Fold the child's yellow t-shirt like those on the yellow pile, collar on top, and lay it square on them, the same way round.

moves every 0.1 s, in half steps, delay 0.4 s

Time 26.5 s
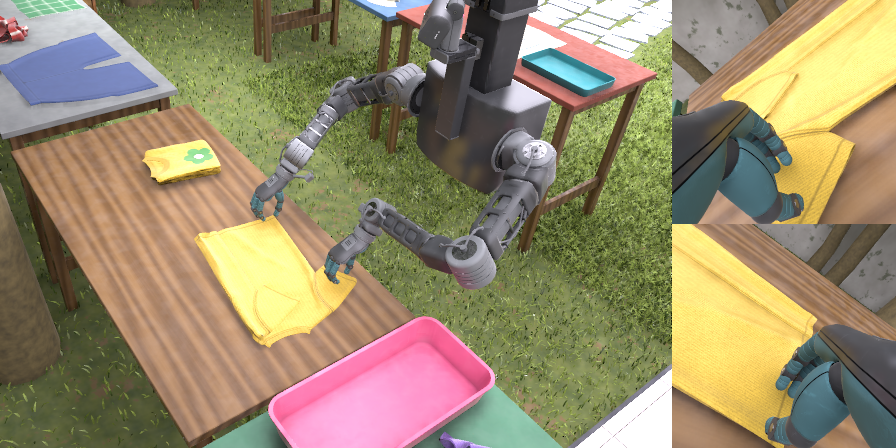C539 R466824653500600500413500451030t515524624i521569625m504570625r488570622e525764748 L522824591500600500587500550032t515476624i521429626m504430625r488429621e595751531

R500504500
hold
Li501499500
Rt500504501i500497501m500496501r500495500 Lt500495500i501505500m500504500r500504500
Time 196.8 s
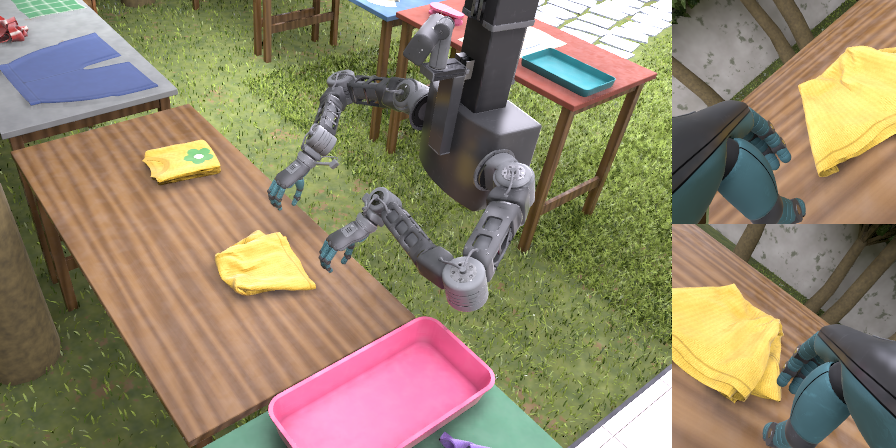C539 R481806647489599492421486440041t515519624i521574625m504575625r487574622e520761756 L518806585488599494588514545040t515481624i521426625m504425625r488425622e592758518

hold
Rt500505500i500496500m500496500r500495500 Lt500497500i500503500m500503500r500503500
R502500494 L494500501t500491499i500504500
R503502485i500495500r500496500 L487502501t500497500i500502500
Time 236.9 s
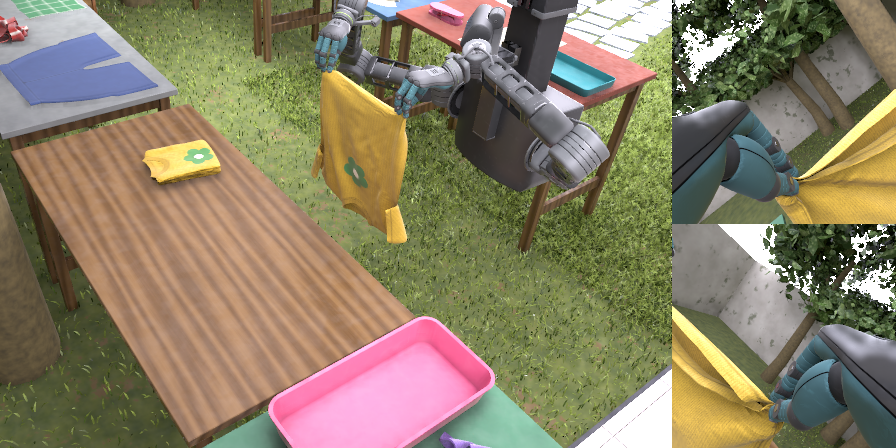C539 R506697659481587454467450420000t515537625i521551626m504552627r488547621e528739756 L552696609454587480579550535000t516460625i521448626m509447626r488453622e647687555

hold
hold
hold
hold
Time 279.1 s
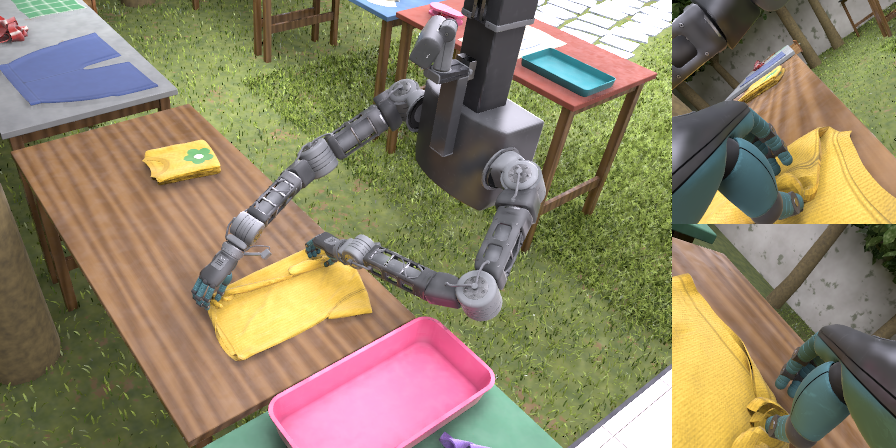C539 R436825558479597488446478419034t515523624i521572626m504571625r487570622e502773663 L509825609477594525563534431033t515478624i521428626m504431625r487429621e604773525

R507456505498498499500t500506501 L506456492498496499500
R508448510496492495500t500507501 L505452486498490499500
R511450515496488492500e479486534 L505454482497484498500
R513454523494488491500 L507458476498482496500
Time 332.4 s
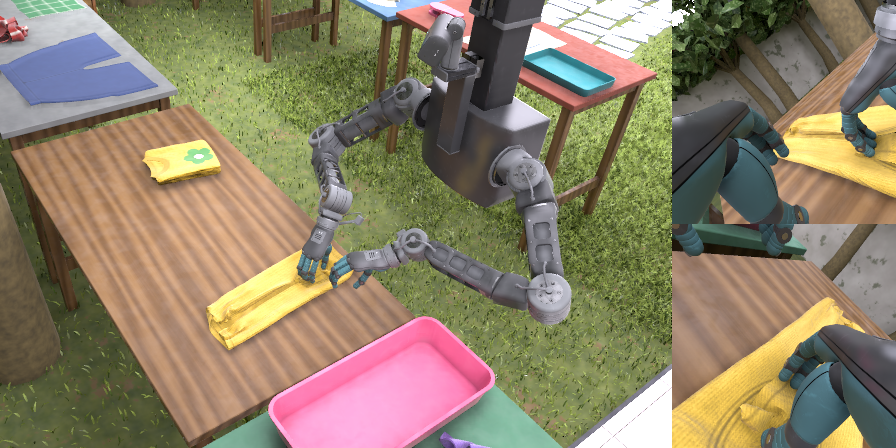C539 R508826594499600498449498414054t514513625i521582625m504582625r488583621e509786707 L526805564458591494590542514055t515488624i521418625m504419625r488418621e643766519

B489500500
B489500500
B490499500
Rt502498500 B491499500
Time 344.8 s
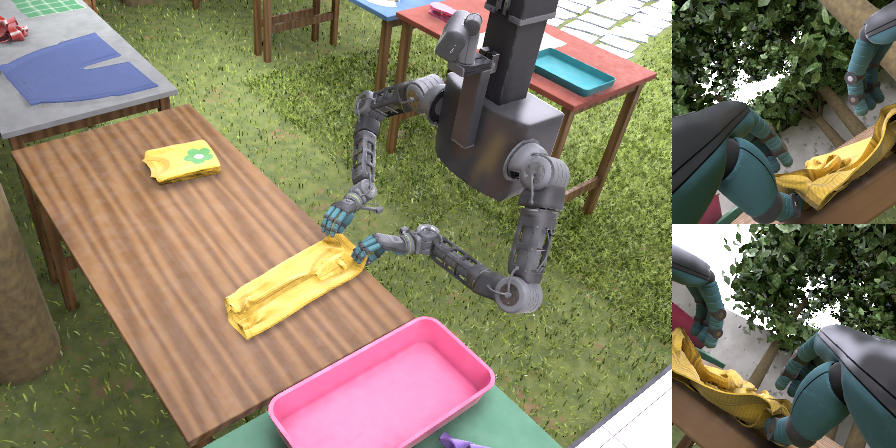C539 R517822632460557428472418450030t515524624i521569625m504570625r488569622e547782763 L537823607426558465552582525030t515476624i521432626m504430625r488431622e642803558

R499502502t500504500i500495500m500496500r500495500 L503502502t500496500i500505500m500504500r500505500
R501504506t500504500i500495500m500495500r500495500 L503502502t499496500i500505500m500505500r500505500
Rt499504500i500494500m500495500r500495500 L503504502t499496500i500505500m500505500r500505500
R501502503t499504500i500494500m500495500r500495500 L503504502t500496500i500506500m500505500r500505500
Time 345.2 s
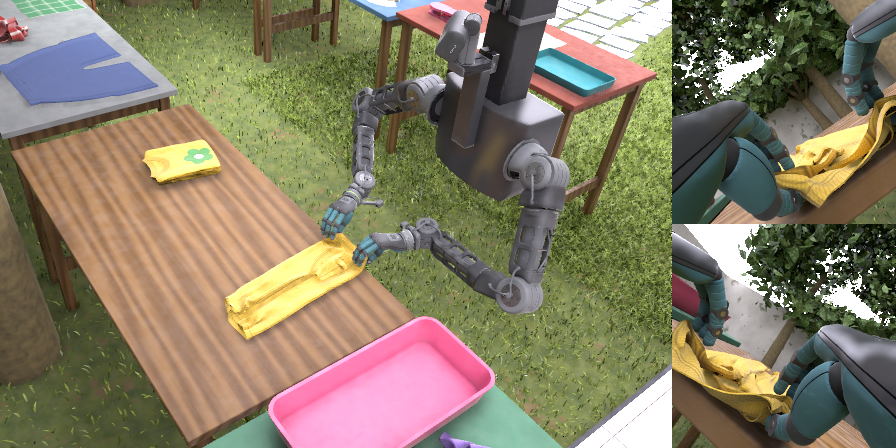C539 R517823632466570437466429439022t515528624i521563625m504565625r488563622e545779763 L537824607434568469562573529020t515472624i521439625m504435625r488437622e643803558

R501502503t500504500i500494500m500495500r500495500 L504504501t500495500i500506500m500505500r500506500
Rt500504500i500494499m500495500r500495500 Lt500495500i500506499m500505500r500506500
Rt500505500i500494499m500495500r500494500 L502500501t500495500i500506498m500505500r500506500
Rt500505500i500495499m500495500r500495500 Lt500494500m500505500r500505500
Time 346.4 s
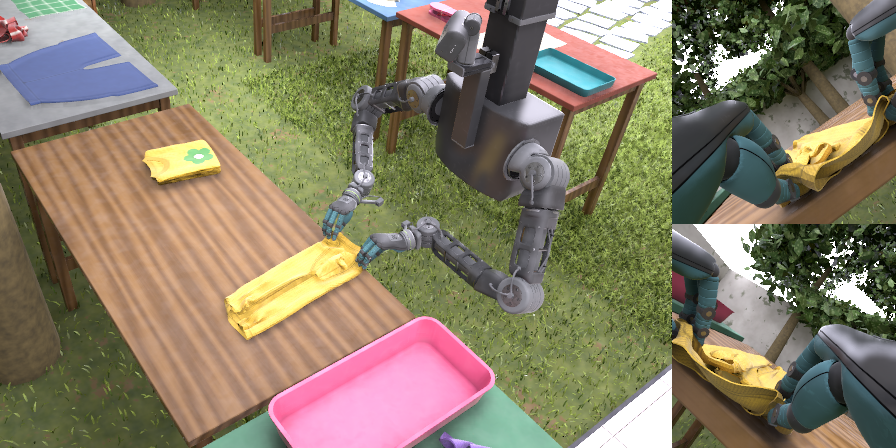C539 R517824633466572439465430437002t515535626i521550625m504552627r488547622e544778764 L538825607435570469563572529001t515464626i521448626m504448626r488453622e643803558

Rm500484491
hold
R498498499 L498498499
R497494498503500499500 L497494498501500498500
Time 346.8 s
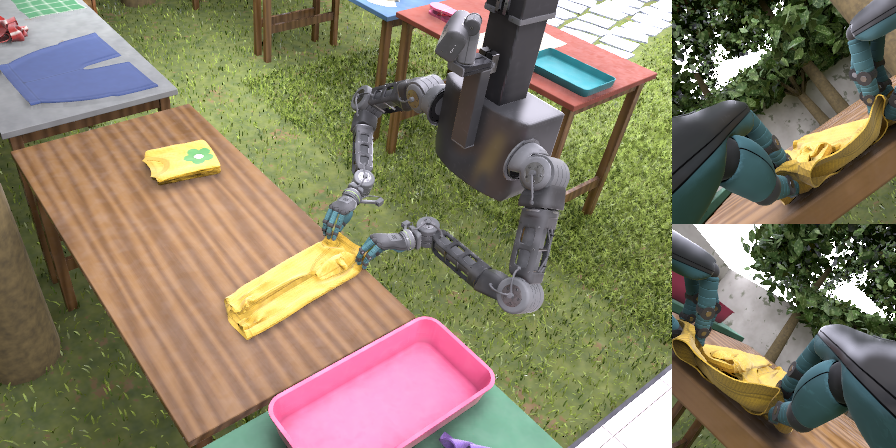C539 R517824633466572439465430437000t515536625i521550625m506553627r488547622e544778764 L538825607435570469563572529000t516462625i521448626m509447626r488453622e643803558

R493486493 L495486494502500497500
R488480489504500498500 L490480490503500495500e491490489
R484472484505498496500 L486472485503500492500e486486485
R481464482507498497500 L481464482504500491500
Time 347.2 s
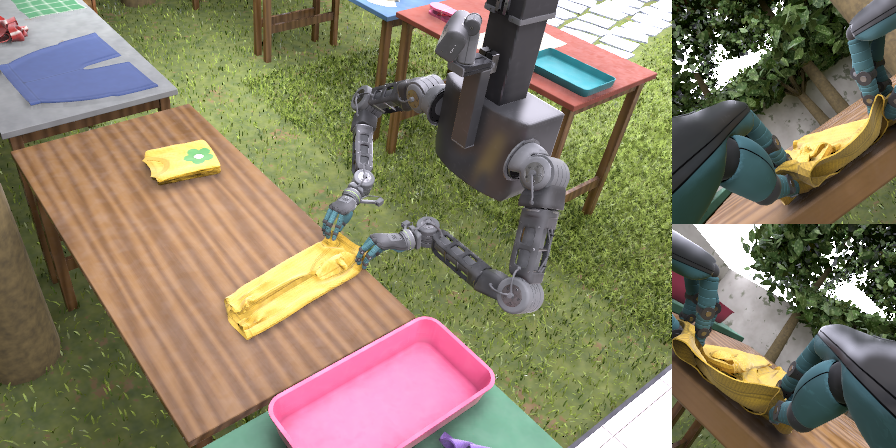C539 R517824632467572439465430437000t515536625i521550625m503553627r488547622e544778764 L538825607435570469563572530000t516462625i522448626m509447626r488453622e643803558

R477458477508498496500 L477458477505500489500
R474456475511498495500 L475456476505500489500
R472454471512500494500 L473454472506500487500
R470452470515500493500 L470454472509500484500
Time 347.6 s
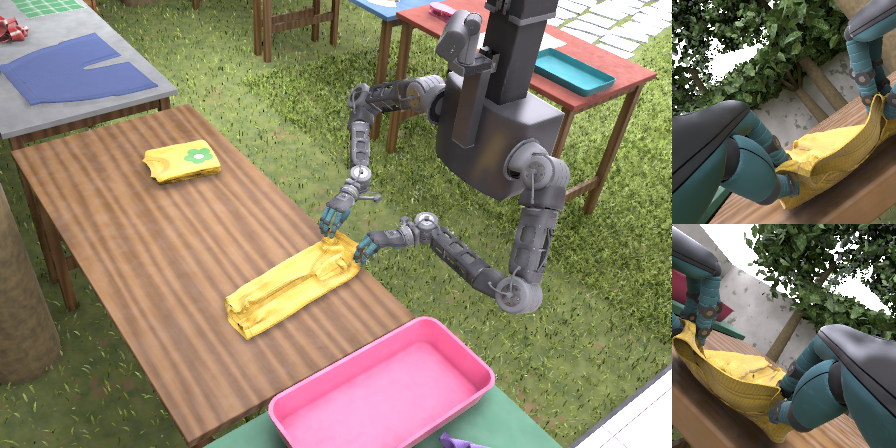C539 R515819630468574441464433435000t515536625i521550625m503553627r488547622e541776763 L536820605438573471566568531000t516462625i522448626m509447626r488453622e642801556

R470454470516500491500 L470454472508500481500e465478483
R468454468517500490500 L470454472508500481500e461476483
R468458468517500490500 L467456470508500481500e463476484
R468458466518500491500 L468460468508500481500e465476488
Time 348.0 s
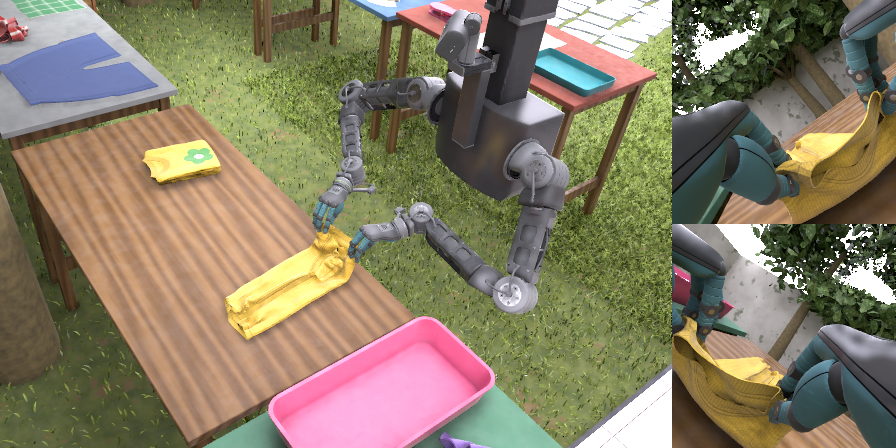C539 R510810625472580447462440430000t515536625i521549625m503553627r488547622e532771759 L531812600445579474572561534000t516462625i522448626m509447626r488453622e638799554

R468462466518500491500 L467462467508500481500e464474489
R466464465520500489500 L465464466508500481500
R463468462520500489500 L463466465511500481500
R461470461520500489500 L463470462511500481500
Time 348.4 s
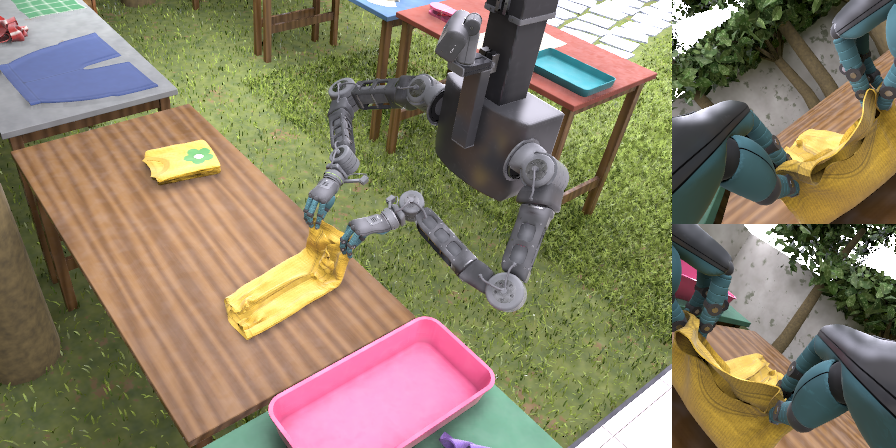C539 R504803620476586455460450424000t515536625i521549625m503553627r488547622e523766751 L526804595455587478578550537000t516462625i522448626m509447626r488453622e630794551

R464474461520500489500 L464472463509500480500
R466476465518500491500 L465476466508500481500
R470482470516502491500 L469480471507500486500
R475486476512502494500 L475486476506500487500
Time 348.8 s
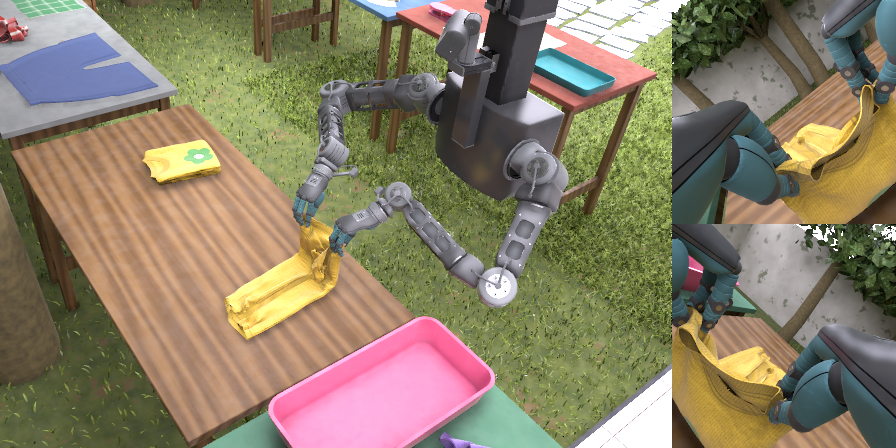C539 R496795612484594469457465417000t515536625i521549625m503553626r488547622e515763740 L518796588469594486585534540000t516462625i522448626m509447626r488453622e623789549

R484492481508500496500 L484492481504500491500
R491496489507500497500 L488494489
R495498494 L495496494501500498500
hold
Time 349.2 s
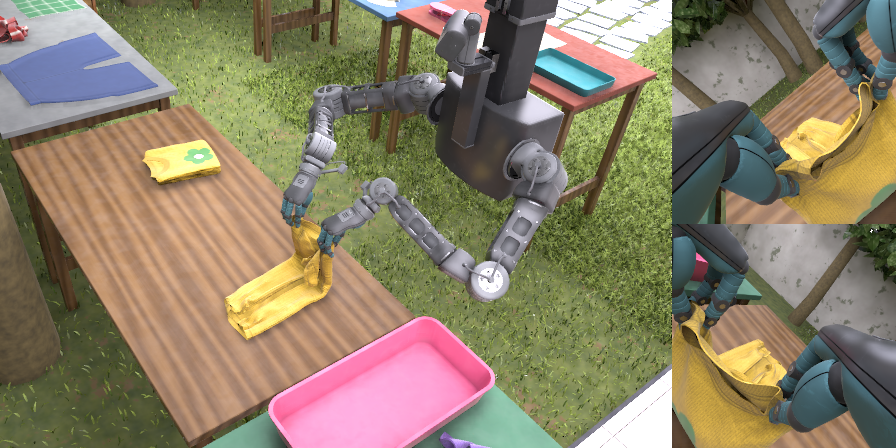C539 R489791606490598481454479414000t515536625i521549625m503553626r488547622e509760728 L512792581481598491588521542000t516462625i522448626m509447626r488453622e615784549

hold
hold
hold
hold
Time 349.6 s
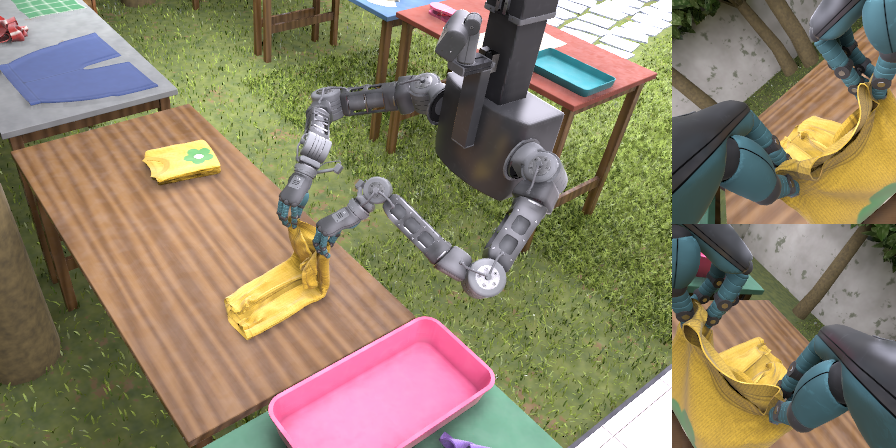C539 R488790603492599485454483413000t515536625i521549625m503553626r488547622e508759722 L510791579484598493589517542000t516462625i522448626m509447626r488453622e612782549

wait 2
B504501500
B517501500
B533502500
R491496496 B545503500
B546503501
B537502501
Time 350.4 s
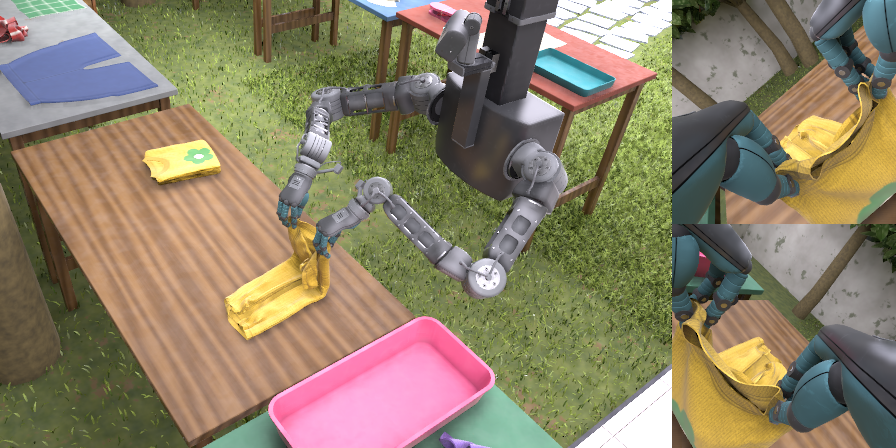C539 R488790603492599485454483413000t515536625i521549625m503553626r488547622e507759722 L510791579484598493589517542000t516462625i522448626m509447626r488453622e612782549

B519501500
hold
hold
hold
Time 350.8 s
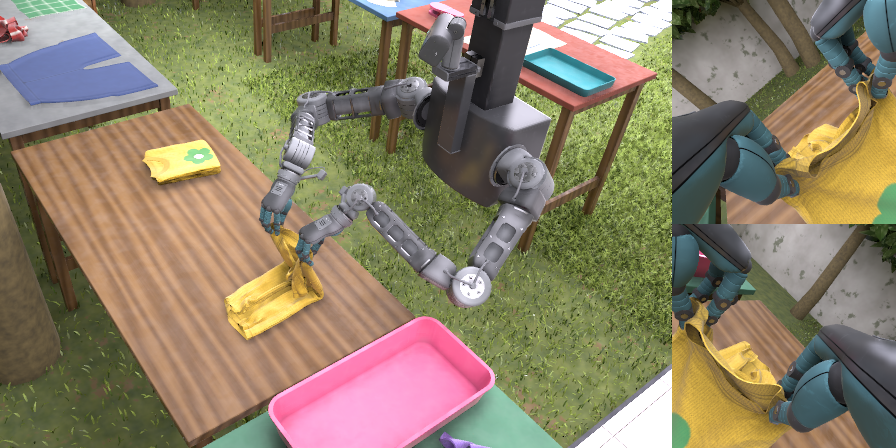C539 R474789593492598485454482413000t515536625i521549625m503553626r488547622e495759713 L496790569484598492589518542000t516462625i522448626m509447626r488453622e600782540

hold
hold
hold
L502502501
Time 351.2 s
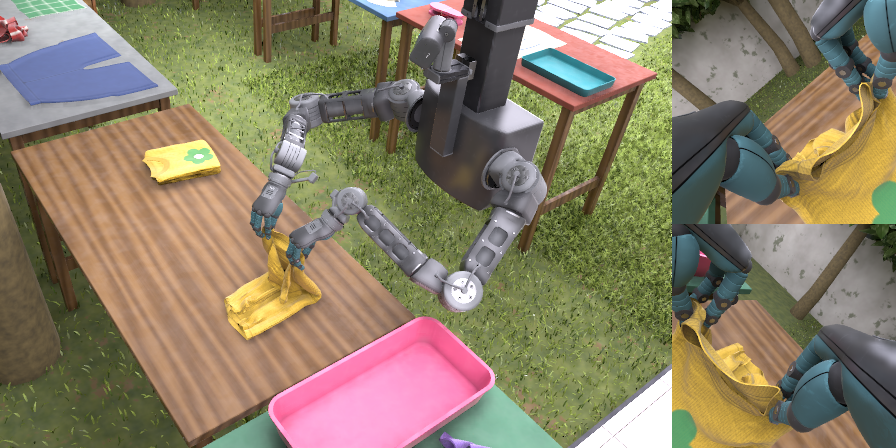C539 R471790591492599485454483413000t515536625i521549625m503553626r488547622e491759710 L493791567484599493589517542000t516462625i522448626m509447626r488453622e596782537

hold
hold
hold
hold
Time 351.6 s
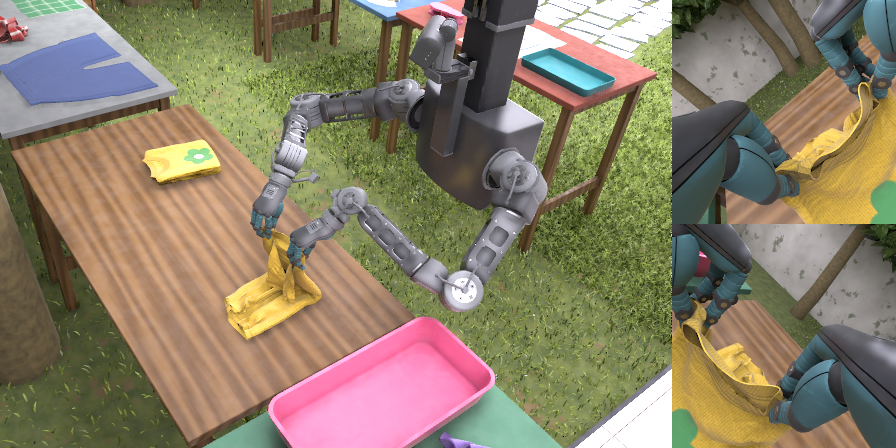C539 R471790591492599485454483413000t515536625i521549625m503553626r488547622e491759710 L493791567484598493589517542000t516462625i522448626m509447626r488453622e596782537

hold
hold
hold
hold
hold
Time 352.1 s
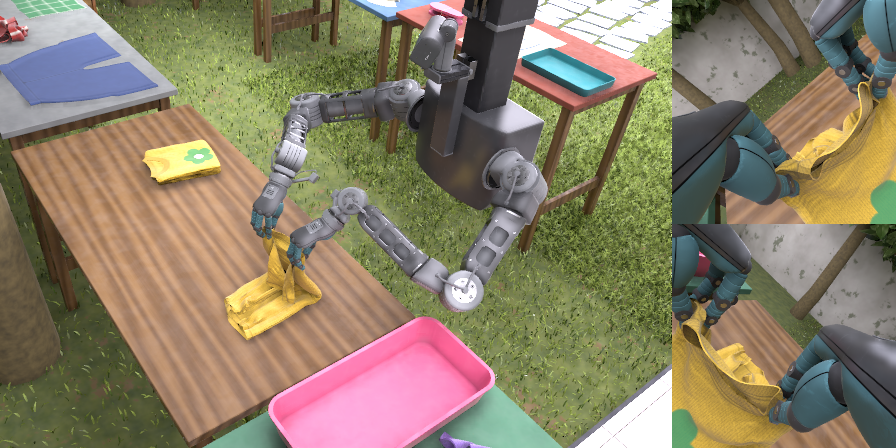C539 R471790591492599485454483413000t515536625i521549625m503553626r488547622e491759710 L493791567484598493589517542000t516462625i522448626m509447626r488453622e596782537

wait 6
R498500496 L498500496
R494500491 L494500491
R490500483 L490500483
R484502474501500498500 L484502477501500498500
R478504468503500499500 L478504468
R473506462503500499500 L473506462502500497500
R470510460503500499500 L470510460
R470514460 L468514461499500497500
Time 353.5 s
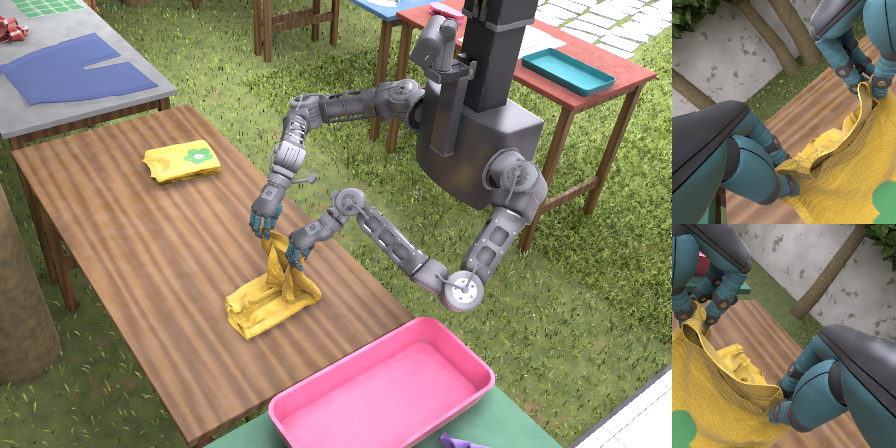C539 R470790589492599485454483413000t515536625i521549625m503553626r488547622e491759708 L492791565484598493589517542000t516462625i522448626m509447626r488453622e596782537

R470516462503500499500 L469516464499500497500
R469520464504500498500 L469520467502500497500
R468526466504500498500 L468528468503500495500
R468534468504500498500 L468534468
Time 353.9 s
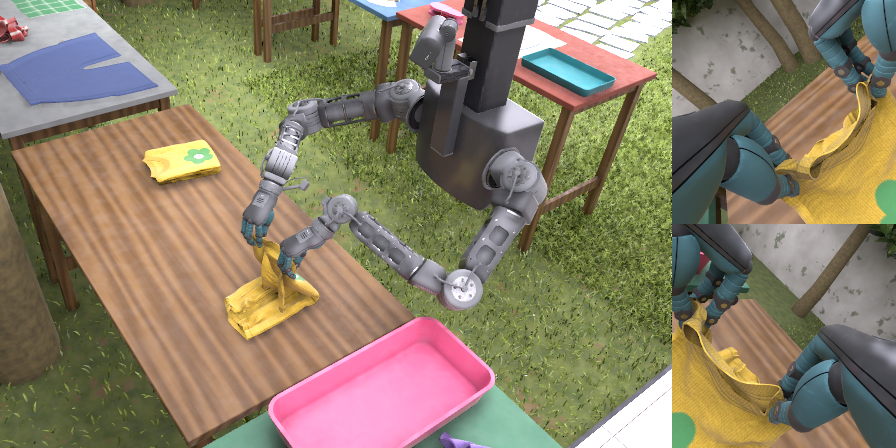C539 R465791582493599487454485413000t515536625i521549625m503553626r488547622e490760699 L487792558486599494589515542000t516462625i522448626m509447626r488453622e594780536

R470540472504500498500 L470538472502500497500
R474542475504500498500 L474542475502500497500
R477544477 L477542477501500496500
R479546481503500499500 L480544479501500496500
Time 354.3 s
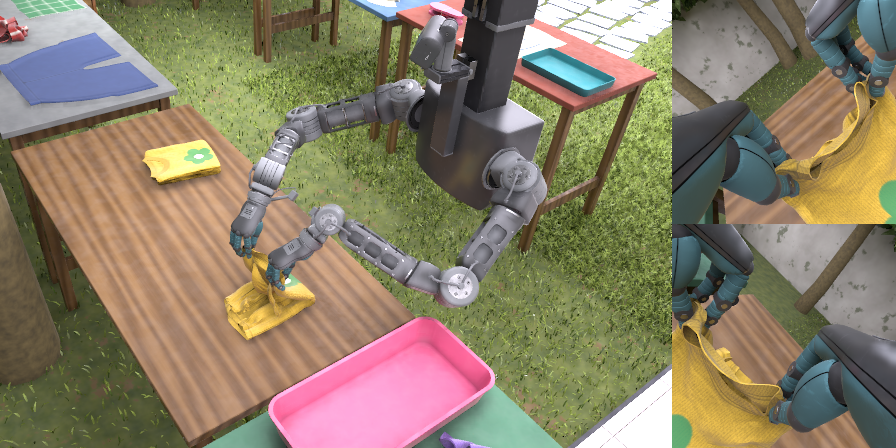C539 R458796575495599489454488412000t515536625i521549625m503553626r488547622e490761690 L481797551489599495590512542000t516462625i522448626m509447626r488453622e592779537

R482546483504500501500e507504468 L484544484502500497500
R486544485506502499500 L487544487e494500505
R488536489 L490538490501500498500
R493532493501500498500 L491530492
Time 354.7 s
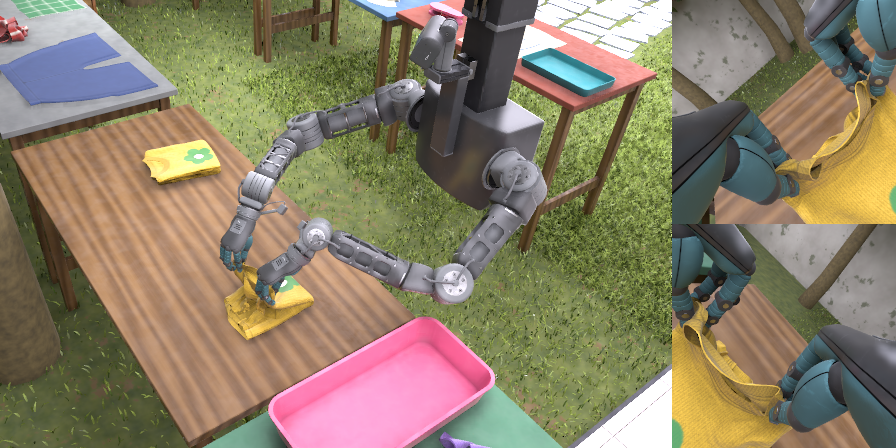C539 R453804569496600492454491412000t515536625i521549625m503553626r488547622e491762682 L475805546492600496590509542000t516462625i522448626m509447626r488453622e589779540

R495524497 L495522497501500498500
R498514499 L499514497
R498506499 L499506497
hold
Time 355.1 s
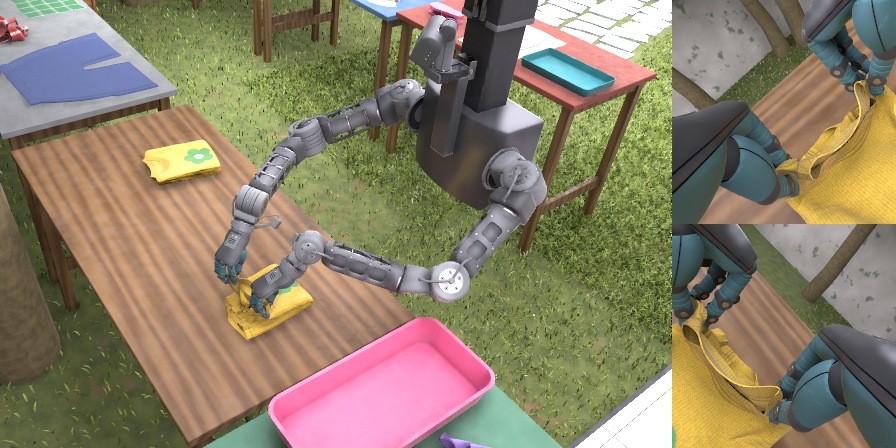C539 R450812567497600495453494412000t515536625i521549625m503553626r488547622e493763676 L473813543494600497590506542000t516462625i522448626m509447626r488453622e587778541

hold
hold
hold
hold
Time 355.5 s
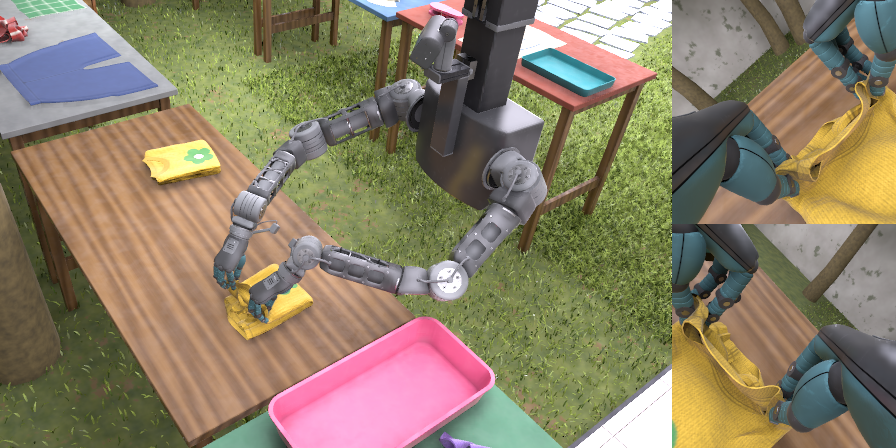C539 R449816566498600495454495412000t515536625i521549625m503553626r488547622e494765674 L472817543495600498590505542000t516462625i522448626m509447626r488453622e587779542

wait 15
R498500499 L498500499
R495502497503500499500 L495502497501500498500
R491504492504500498500 L491504492501500496500
R487506487504500498500 L487504487501500496500
R486508485504500498500 L487506487502500497500
R487510487506500499500 L486508488503500495500
R490512490507500497500 L489512488502500494500
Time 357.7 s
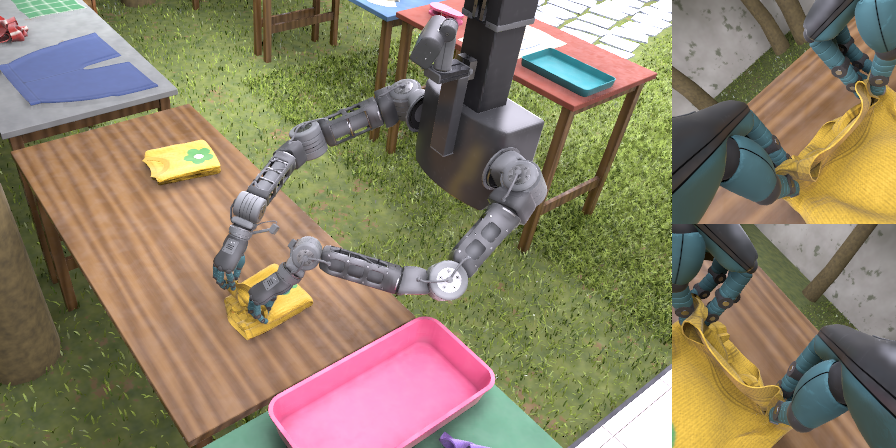C539 R449817566498600496453495412000t515536625i521549625m503553626r488547622e494764673 L471818542495600498590505542000t516462625i522448626m509447626r488453622e586779543

R490512490507500497500 L490512490502500494500
R490514490507500497500 L491514492503500495500
R494516491507500497500 L491514492503500495500
R496512495 L495512494
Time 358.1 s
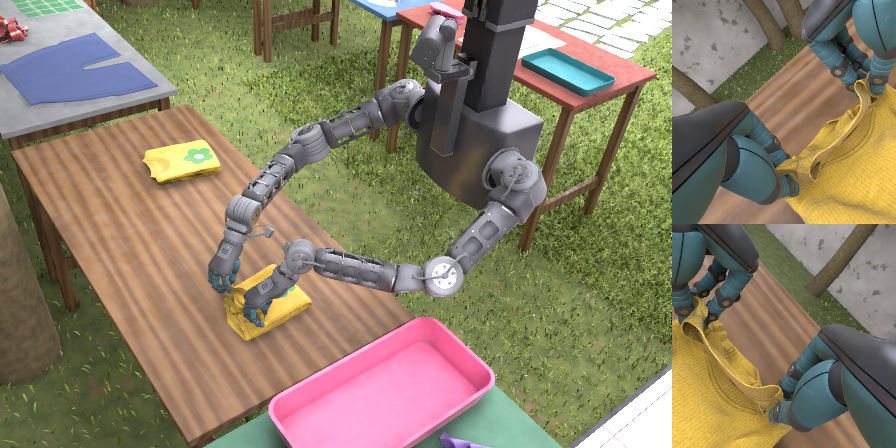C539 R446818563499600499453499412000t515536625i521549625m503553626r488547622e496763667 L469819540499600500590501543000t516462625i522448626m509447626r488453622e583777544

R497508498503500499500 L496508495501500496500
L498504499
hold
hold
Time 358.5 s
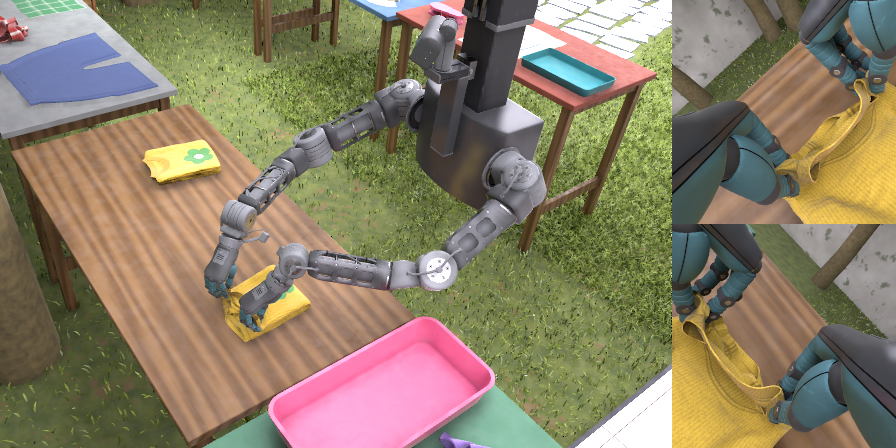C539 R445821561502600504454504412000t515536625i521549625m503552626r488547622e498762659 L467822538503600502591497542000t516462625i522448626m509447626r488453622e579774547

hold
hold
hold
hold
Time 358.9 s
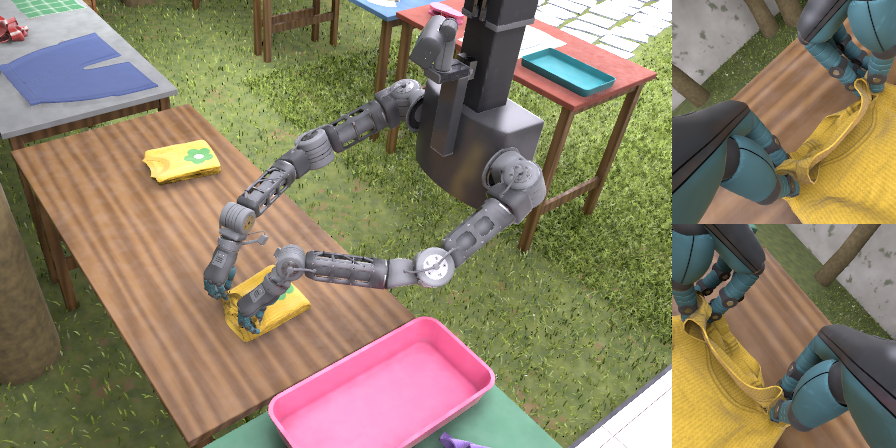C539 R444822561502600505454505412000t515538625i521550625m503550625r488547622e499761657 L467823538505600502590495542000t516462625i522448626m509447626r488453622e578773548

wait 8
Rt506542477i496475487m502489494r500501500 Lt505458476i497524488m496514493r500499500
R499500497t503525488i498490494m501499497r499509501 L498498499t502475488i498510494m496505496r499491500
R499498494497500501500t501498498i500512501m500513500r499517501 L496498499499500502500t500503497i499488500m496490499r499483501
R499496494496500502500t501484500i500522500m499518500r499523500 L494496498499500504500t499517499i500482500m497482500r499474501
R497496493t501480500i501521499m500517500r501517499 L494496498t500520500i501481499m498481500r501483500
R497496493499500502500i500515499m500513500 L494496498498500503500t499518501m499488500r501491499
R497494491496500502500t500494500i500505500m500506500 L492494497498500503500t500506501i500495500m499496500r501498499
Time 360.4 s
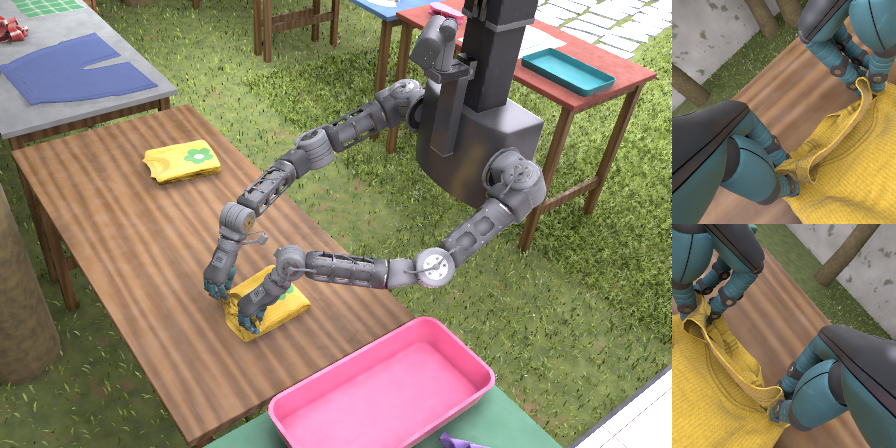C539 R444822561502600505454505412000t514538625i521550626m505551625r487549622e499761657 L467823538505600502590495542000t516461625i521448626m507447626r488451622e578773548

R496494492i500500501m500502500r500501500 L492496494
R496496492497500501500i500498500 L491496496501500503500i500501500m500501500
R494496491496500502500t500501500 L491496496498500503500t500499500
R492496490493500503500 L493496493495500507500i500501500
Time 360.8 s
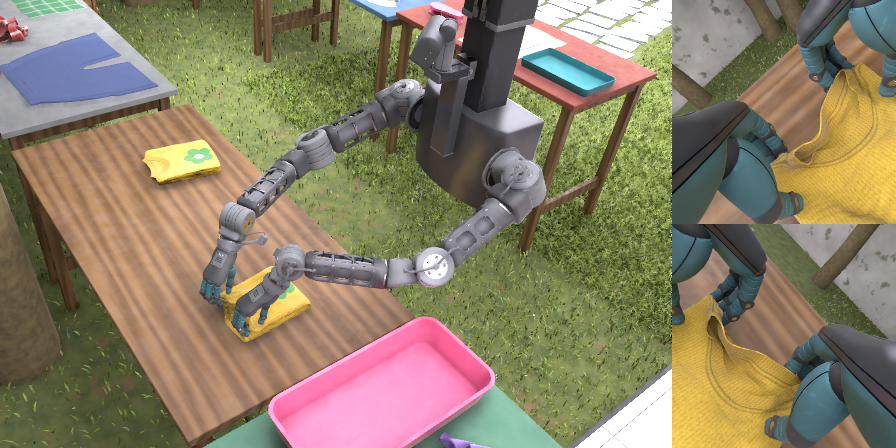C539 R444821560501600503453503412034t515522624i521572625m504570625r488571622e500761656 L465822537503600501591497542035t515478624i521428625m504428625r488429622e577773548

R491496492489500505500 L493496493495500511500
R491496492488500506500 L491498492495500511500
R490498490488500506500 L488498489494500513500
R486498488488500506500 L487498487494500513500
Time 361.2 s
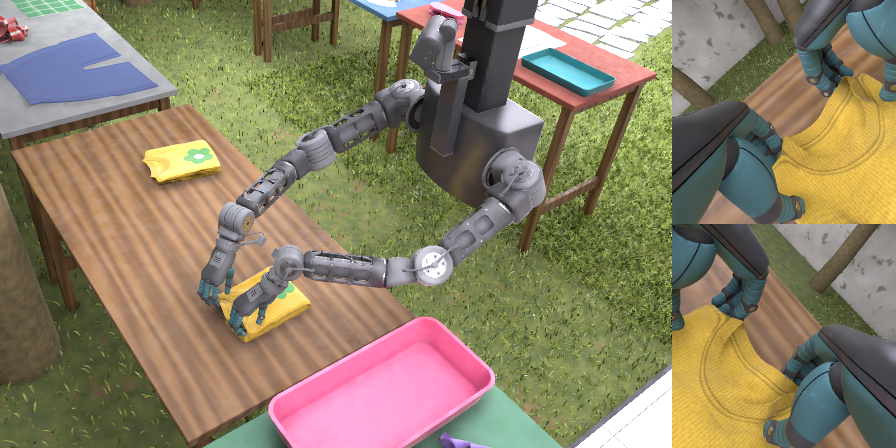C539 R443820558500600500453500411036t515521624i521572625m504572625r488572622e500761655 L463821536500600500591500543036t515479625i521428625m504428625r488428622e577772548

R486498488488500506500 L489498485494500513500
R488498489487500508500 L489496488494500513500
R488496489485500507500 L490496490494500513500
R488492492488500506500 L491494492494500513500
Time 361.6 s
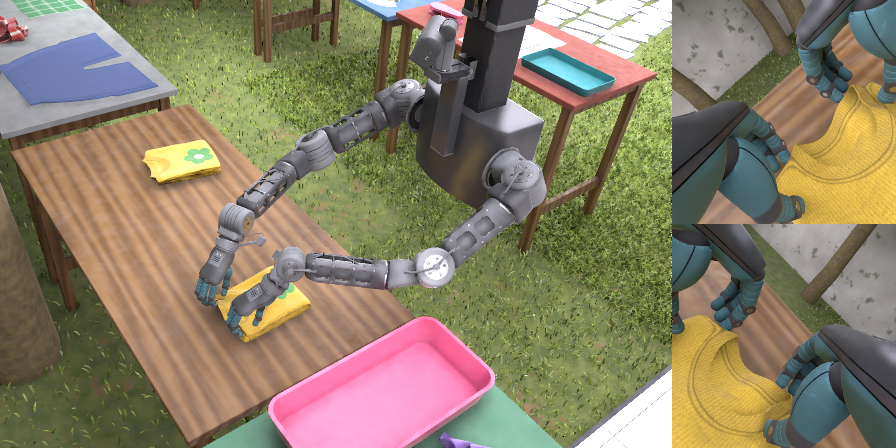C539 R441820556496600493454492412036t515521624i521571625m504572625r488572622e500762657 L461821534493600496590508542035t515479625i521428625m504428625r488428622e578774548

R491488492489500505500 L492490490495500511500
R493482493492500504500 L492482490496500509500
R492480494492500504500 L493476493497500508500
R493478495493500503500 L493478495498500506500
